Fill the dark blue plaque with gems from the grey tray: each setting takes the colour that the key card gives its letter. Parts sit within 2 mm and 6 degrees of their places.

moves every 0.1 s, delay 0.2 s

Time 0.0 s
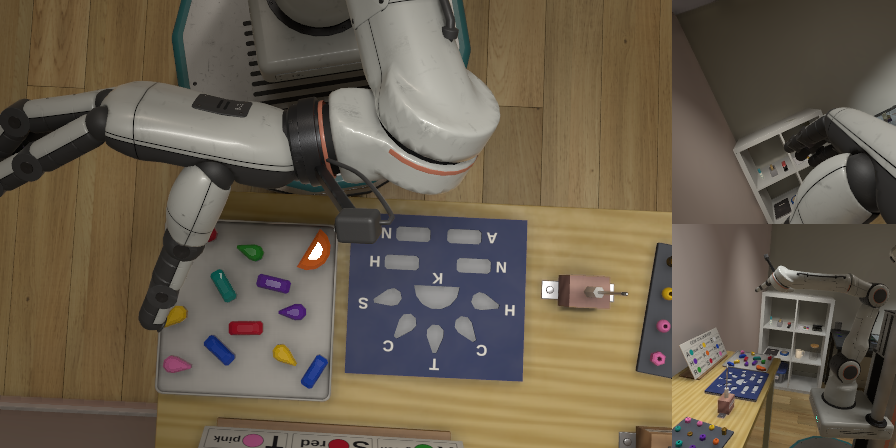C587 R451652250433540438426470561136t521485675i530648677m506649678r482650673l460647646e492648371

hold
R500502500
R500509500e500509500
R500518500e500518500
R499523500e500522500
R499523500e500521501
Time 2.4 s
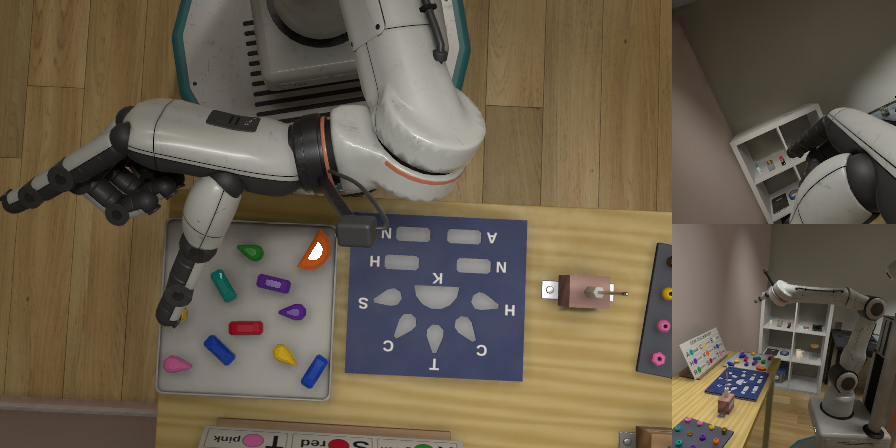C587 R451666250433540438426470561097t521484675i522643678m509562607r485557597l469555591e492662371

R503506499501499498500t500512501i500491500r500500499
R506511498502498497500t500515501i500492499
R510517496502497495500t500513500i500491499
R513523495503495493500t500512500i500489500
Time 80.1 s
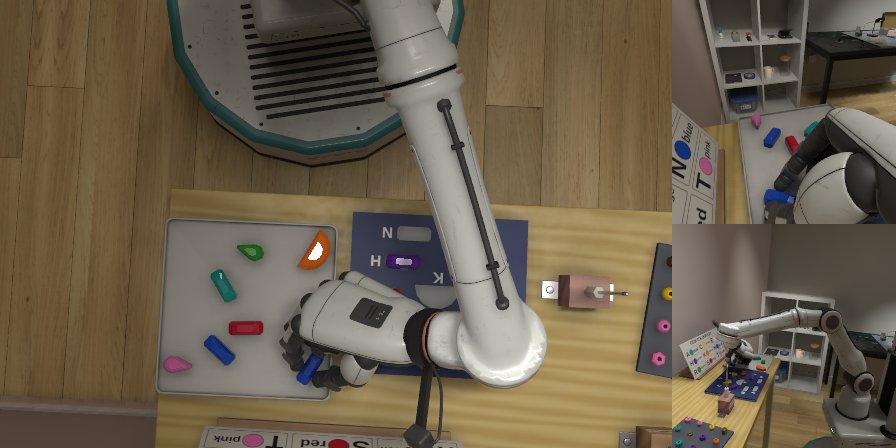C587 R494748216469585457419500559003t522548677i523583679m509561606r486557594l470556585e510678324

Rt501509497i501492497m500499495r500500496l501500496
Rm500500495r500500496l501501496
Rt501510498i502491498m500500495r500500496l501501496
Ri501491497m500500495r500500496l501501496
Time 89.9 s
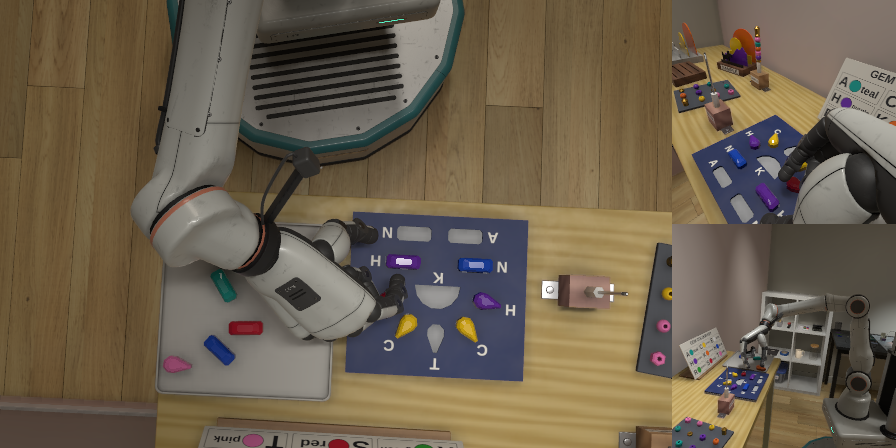C587 R514737249545585528553500415026t521533676i522600678m509562605r486557593l470555584e489662357

R471507501501481500500
R476507501501482501500
R483506501501485501500
R489504500501489500500
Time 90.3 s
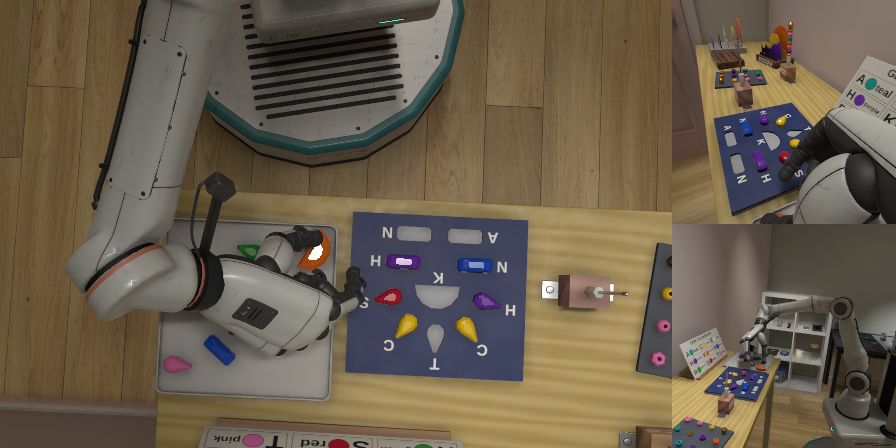C587 R500740250536585538574499433026t521533676i522600678m509562605r486557593l470555584e483667342

R494502501501494500500
R498501501
hold
hold
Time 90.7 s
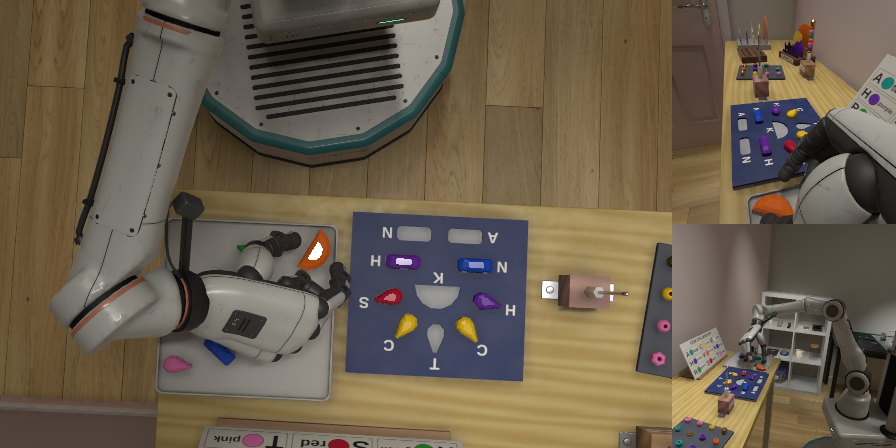C587 R496741250530585543583499444026t521533676i522600678m509562605r486557593l470555584e479671334

hold
hold
R501499502
hold
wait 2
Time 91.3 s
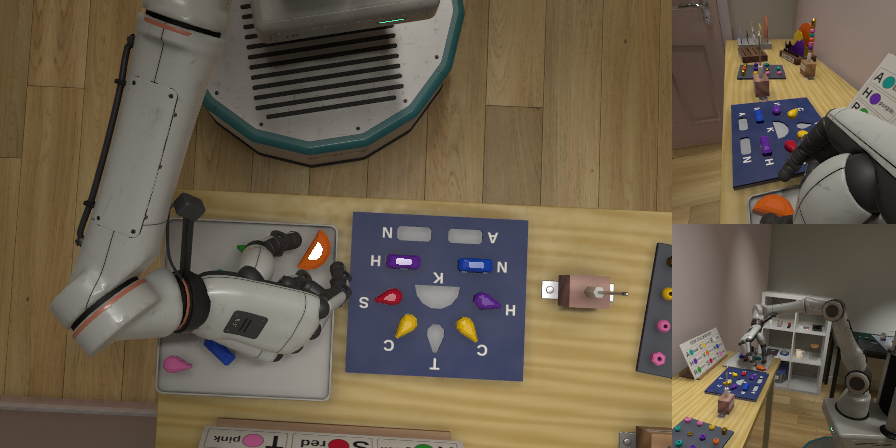C587 R496741250530585543583499444026t521533676i522600678m509562605r486557593l470555584e479671334

R500502501t500505500i499494499
R500504501
R500506501i500495500
R500506501i500497500m500500499
R500506501i500499500m500500501
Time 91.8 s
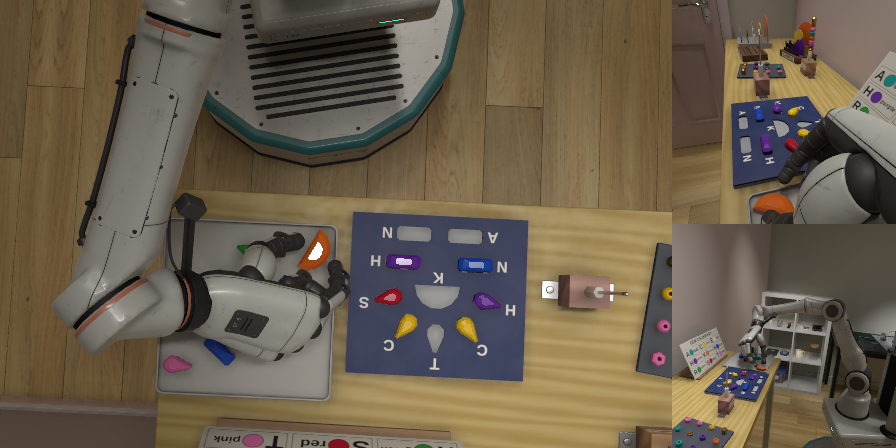C587 R496743250530585543583499444019t521538676i521595678m509562605r486557593l470555584e479671334

R500505501t500502499i500497499m499500500
R497502503t500501500i499500500m500500501
R493500506i500501500
R490499508
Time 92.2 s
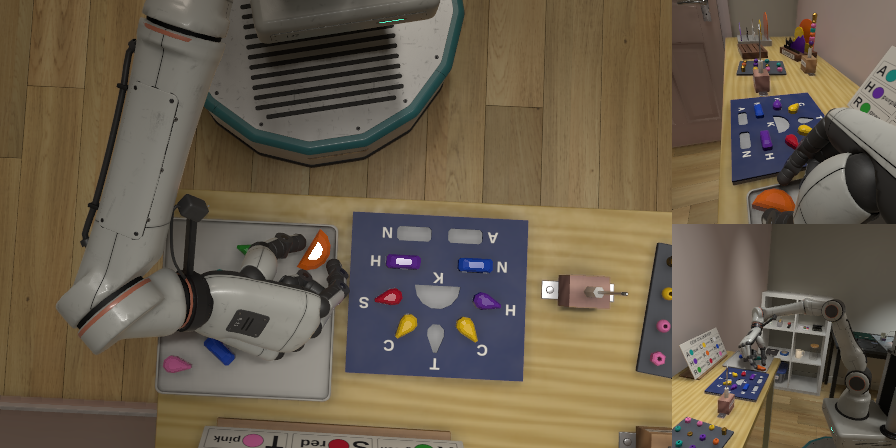C587 R496745250530585543583499444016t521539676i522593678m509561605r486557593l470555584e479671333

R489499508
R492499506500499500500i500499500
R495499504
hold
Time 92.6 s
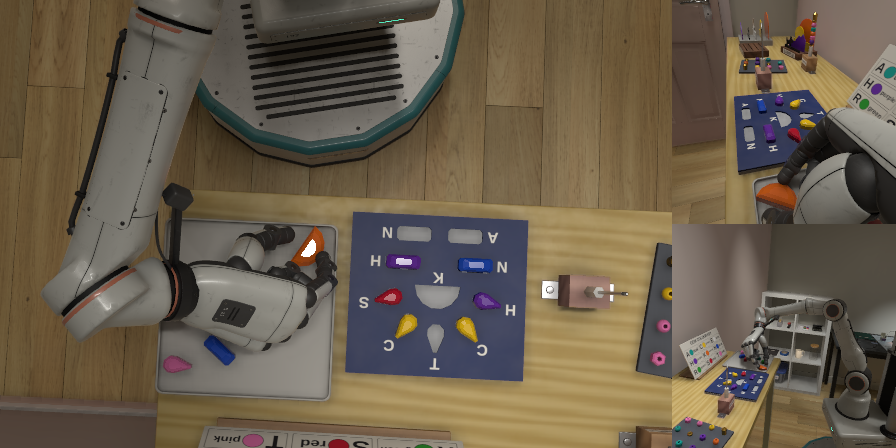C587 R492745253530585543583499444018t521539676i522595678m509562606r486557593l470555584e478670335

R500500501
R503501500
R505503498
R504503498
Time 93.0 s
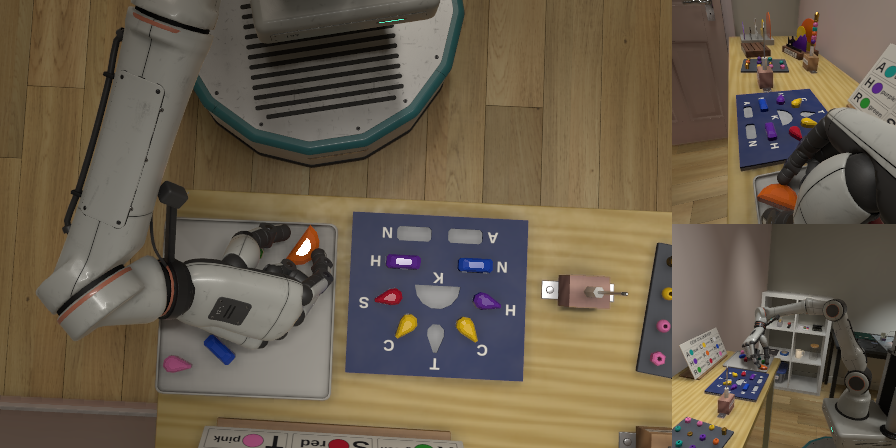C587 R491746254530585543583499444017t521539676i522594678m509562606r486557593l470555584e478670335

R502503500
R500502501
hold
hold
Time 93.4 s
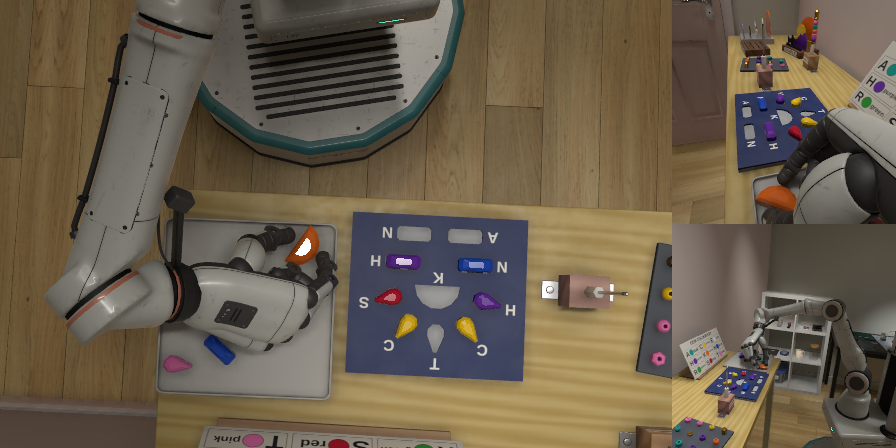C587 R492747253530585543583499444017t521539676i522594678m509562606r486557593l470555584e478671334

Rt500502500i500498500
Rt500504500i500496500
Rt500504500i500495500
Rt500504500i500495500
Rt500504500i500495500
Rt500499500i500498500
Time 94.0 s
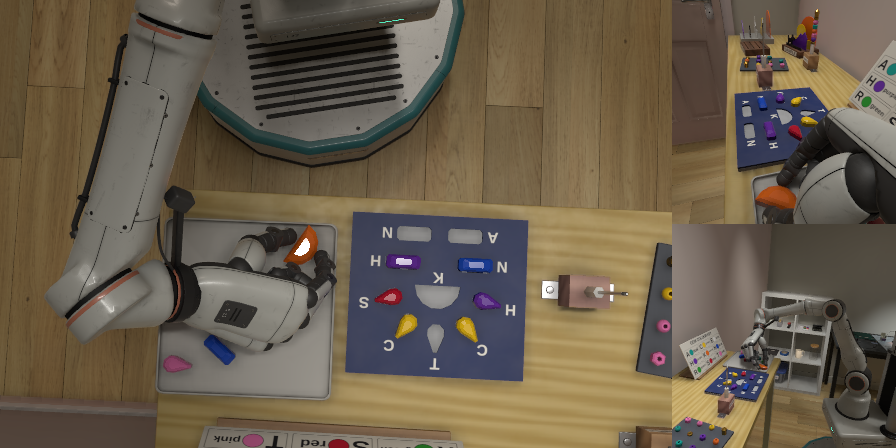C587 R492747253530585543583499444012t521542676i522591678m509562606r486557593l470555584e478671334

Rt500503499i500495498m500500498r500500499l500500499
Rt501507498i501492497m500499495r500500496l501501496
Rt501510497i501492497
Rm500500495r500500496l501501496
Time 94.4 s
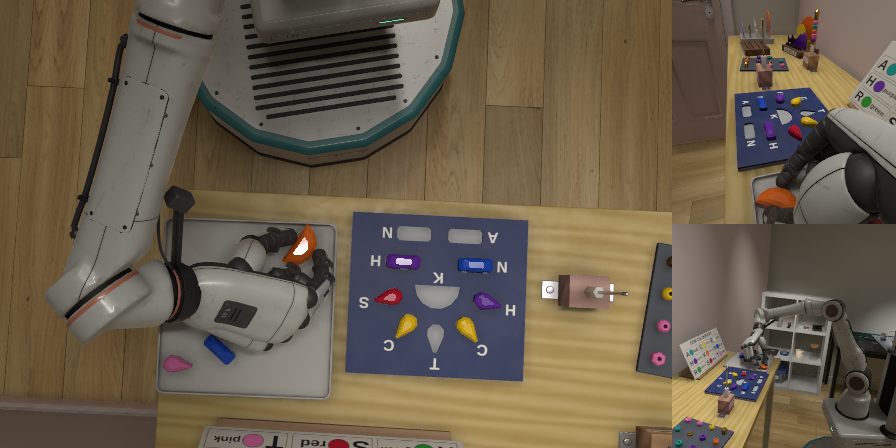C587 R492747253530585543583499444011t521543677i522588678m509562605r486557593l470555584e478671334

Rm500500495r500500496l501501496
Ri501492498r500500496
Rm500500496r500501496l500501497
Rm500500496r500501496l500501497
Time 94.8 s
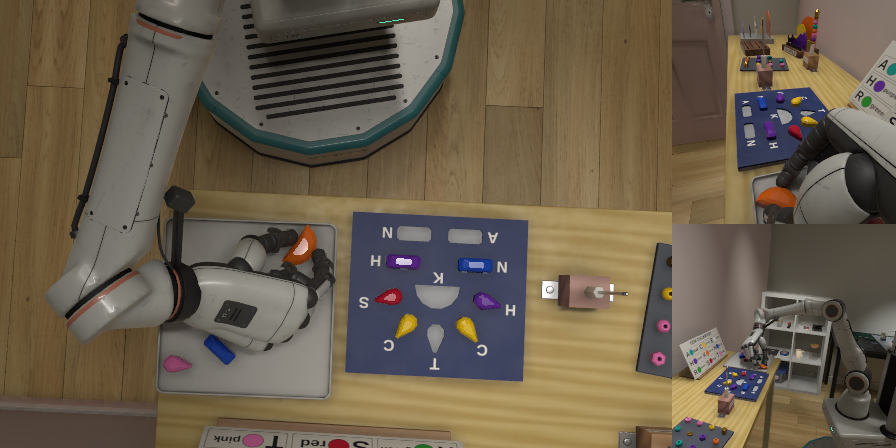C587 R492747253530585543583499444009t521544676i522588677m509561598r486557587l470557578e478671334

R500496501
R500493501m500500496r499501496l500501497
R500488501
R501485501500501500500m500501497r499501497l500501498
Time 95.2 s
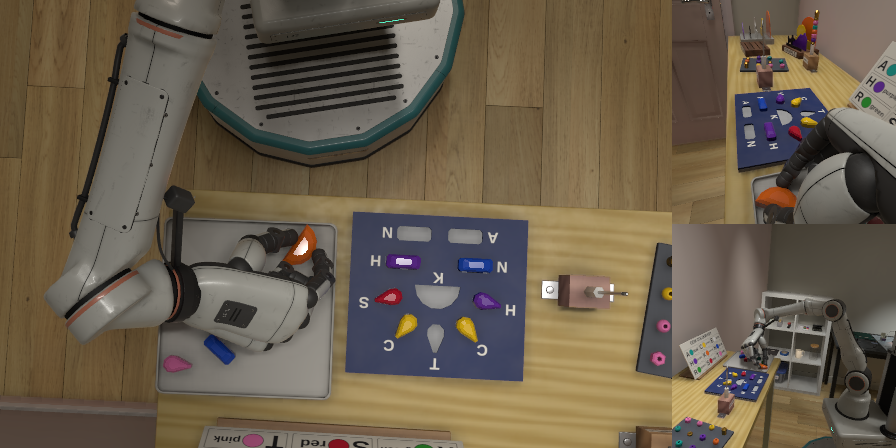C587 R492746253530585543583499444009t522544676i522588678m510561594r486558583l470558575e478671334

R503483500500504500500m500502498r500502498l500501499
R506484499500508500500
R512487497500514500500
R518491495499518500500
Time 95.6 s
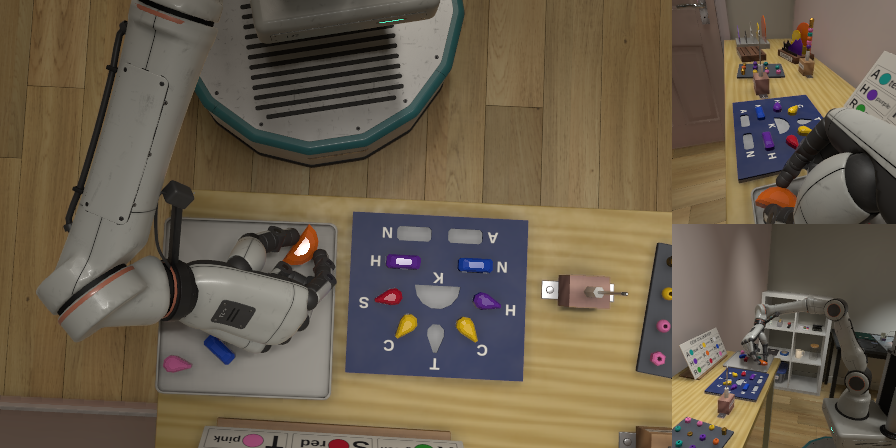C587 R493740252531585542581499441010t521544676i522588678m510563590r486560580l469559572e479670336

R524495494499519500500
R529497492499520500500
R534499491499520501500
R537499490499520501500
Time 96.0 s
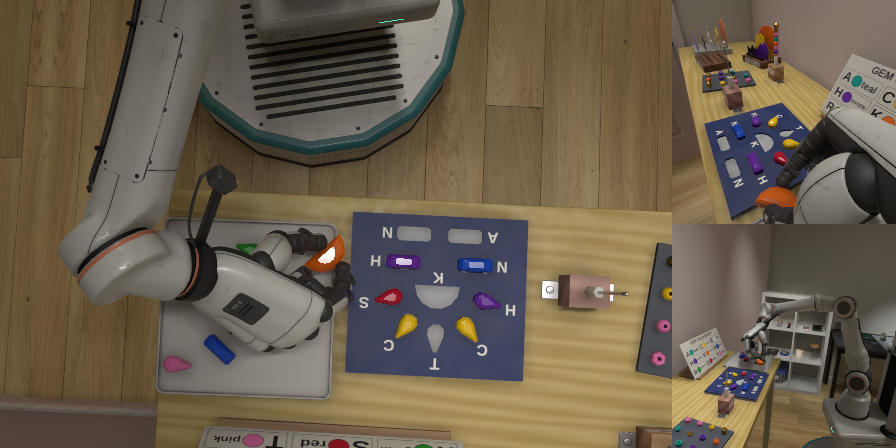C587 R502737249541585534563500423010t521544676i522588678m510563590r486560579l469560572e483665345

R538500489499520500500
R537501489499520500500
R535502491499520500500
R532503492498520500500
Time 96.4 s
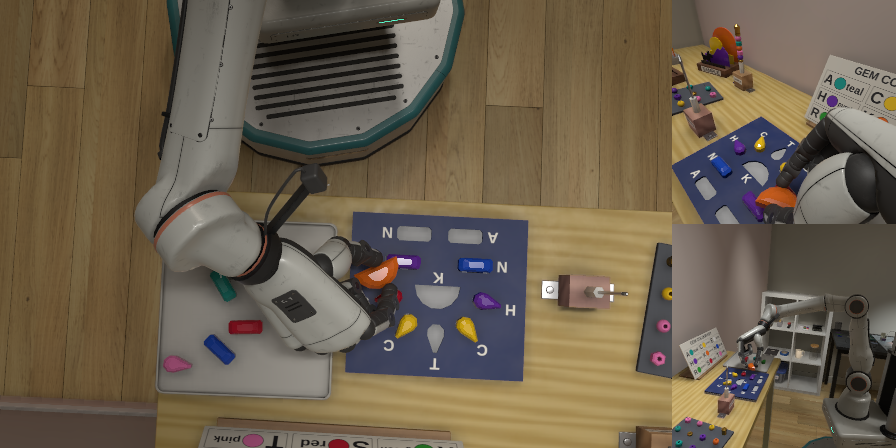C587 R518738243548585522539502408010t521544676i522588678m510563590r486560579l469560572e489662356

R527505493498520500500
R522505495499520500500
R516504498499516500500
R510504499499511500500
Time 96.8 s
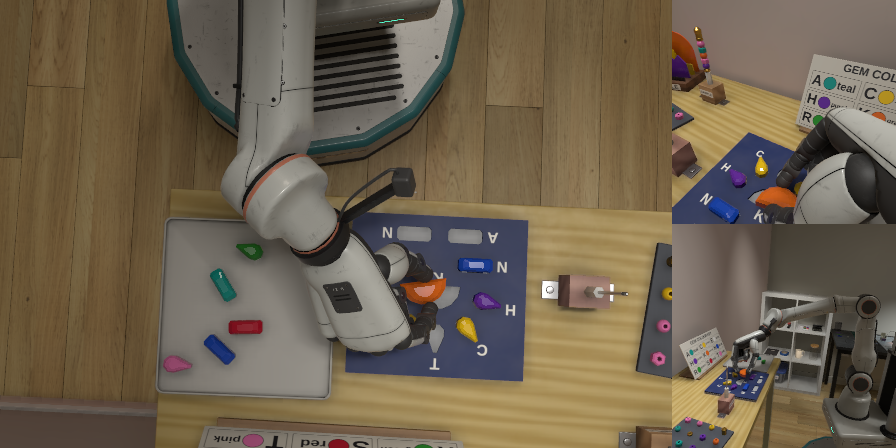C587 R531740239552585507511502401010t521544676i522588678m510563590r486560579l469560572e493660366

R505504500499506500500
R501502500
hold
hold
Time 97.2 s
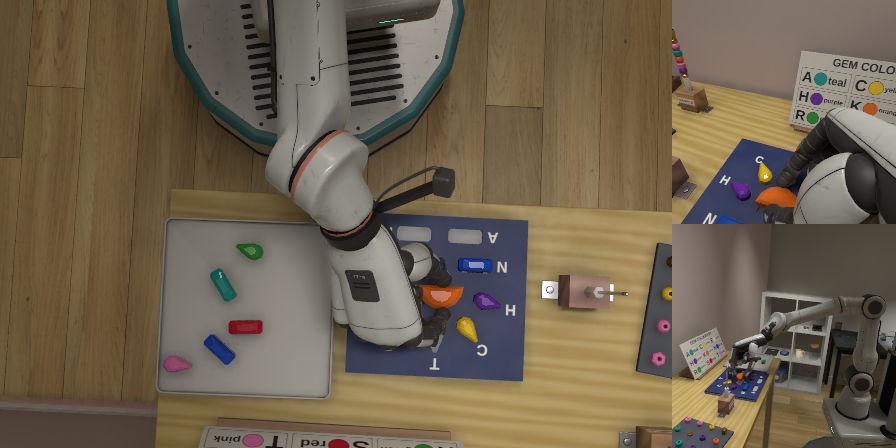C587 R535742238553585499496502400010t521544676i522588678m510563590r486560579l469560572e493660371

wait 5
R499501500500500501500
R500503500
R501504500
R500505501
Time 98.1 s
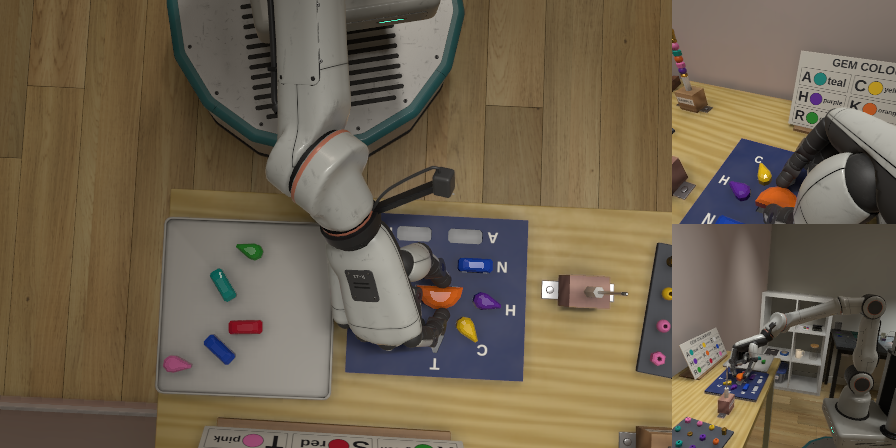C587 R535742238552585499496501400010t521544676i522588678m510563590r486560579l469560572e494660371

R499505501
R499505501
R500504501
R500502501
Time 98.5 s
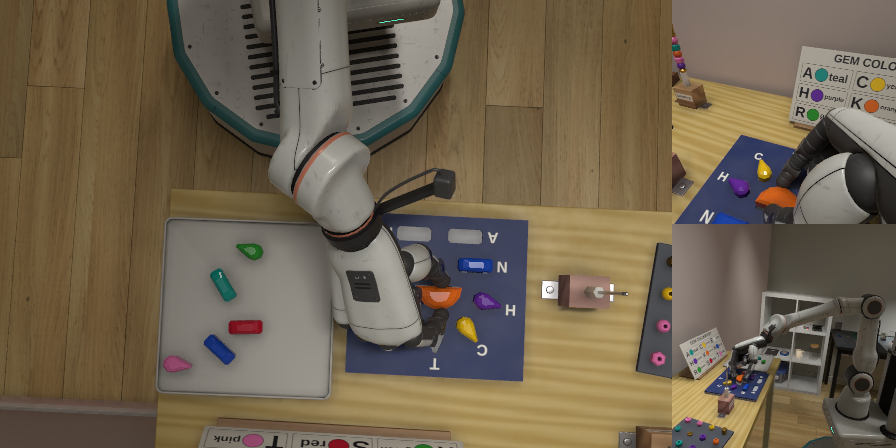C587 R535745238552585499497501400010t521544676i522588678m510563590r486560579l469560572e494660370

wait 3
R500500500t500504499i501496499
Rt501500500i500499500
Rt500499500i500501500
Rt500498500i500502500
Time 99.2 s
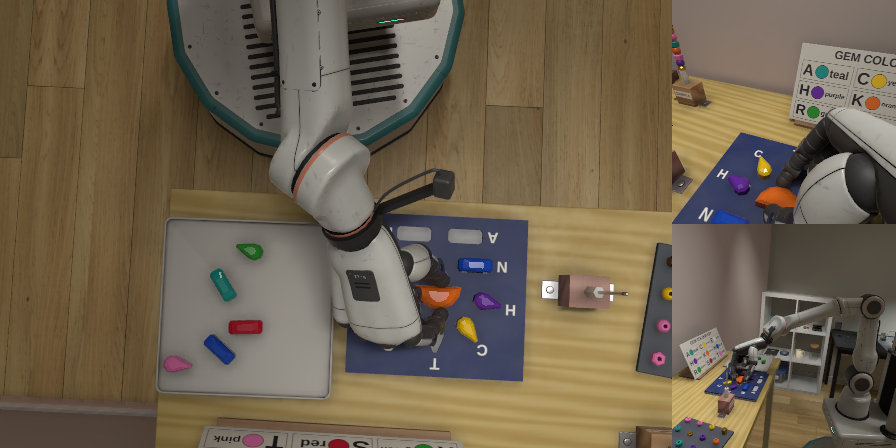C587 R535746238552585499496501400011t521544676i522588678m510563590r486560579l469560572e494660370

Rt500498500i500502500
Ri500502500
Rt500498500
Ri499502500
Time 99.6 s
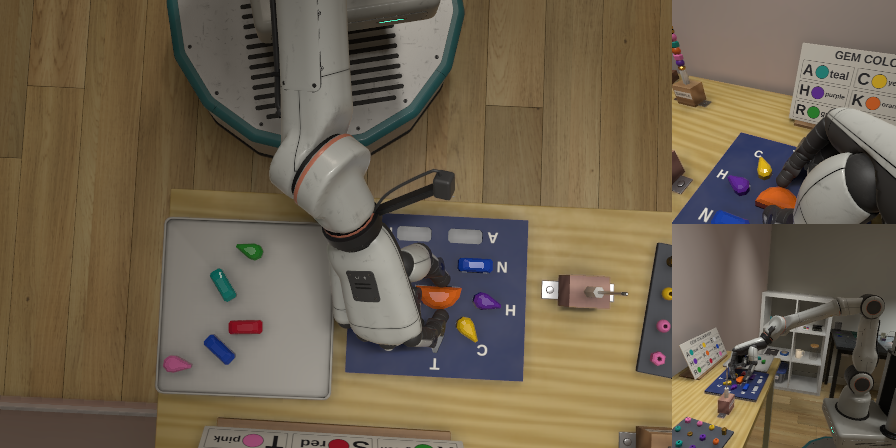C587 R535746238552585499496501400013t522542676i522590678m510563590r486560579l469560572e494660369

R499498501t499498500
R499495501
R499491500i500501500m500499502r500499502l500499502
R500487500i500501500m500499507r500496504l500500504
R497484500t500494500i500506500m500499506r500498509l500498505
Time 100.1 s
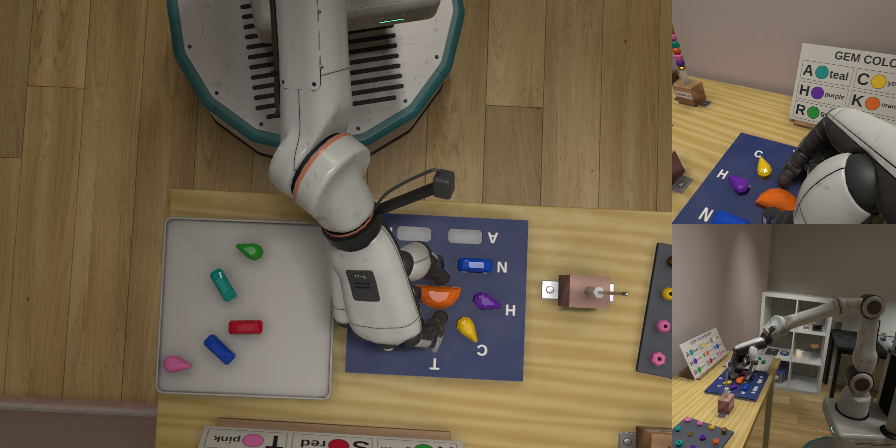C587 R535745238552585499496501400016t521540676i521592678m510563590r486560579l469560572e494660370

R492484499m499499510r500499506l501497508
R484486496500501500500r500500504
R475490494i500502500m499500507r500500503l500500504
R465493492500501499500t500499501r500500503l501500502
